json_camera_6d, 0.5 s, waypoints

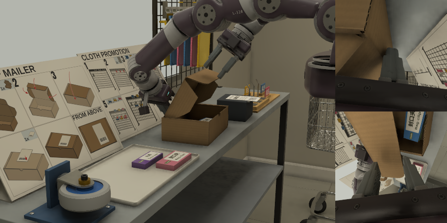R 144 -130 1402, -62 78 6, 75 62 -22, 44. L 2 1 1475, 38 57 73, -83 -14 54, 0. Base. Camera 415, 0 -97 -23
{"right": {"position": [0.144, -0.130, 1.402], "rotation": [0.207, 0.088, 0.974, 0.753, 0.622, -0.217], "gripper": 0.044}, "left": {"position": [0.002, 0.001, 1.475], "rotation": [-0.410, 0.810, -0.419, -0.830, -0.141, 0.539], "gripper": 0.000}, "base": [0.000, 0.000, 0.000]}

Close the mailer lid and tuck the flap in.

{"right": {"position": [0.121, -0.147, 1.411], "rotation": [0.154, 0.096, 0.983, 0.767, 0.615, -0.180], "gripper": 0.054}, "left": {"position": [0.001, 0.001, 1.476], "rotation": [-0.410, 0.811, -0.417, -0.831, -0.144, 0.537], "gripper": 0.000}, "base": [0.000, 0.000, 0.000]}
